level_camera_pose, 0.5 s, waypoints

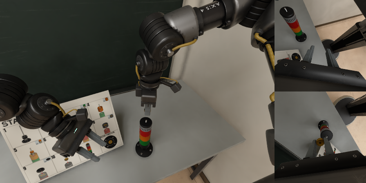R 41 383 335, 0 100 0, -10 0 -99, 25. L -124 418 190, 63 77 -15, -22 0 -97, 40. Base. Head -17 41. Camera 659, 0 66 75, 100 0 0
R510596334500600500490500401025 L469604297563577485478500403040 B500500500 E500500

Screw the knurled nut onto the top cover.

R508595327500600500513500401019 L469604298
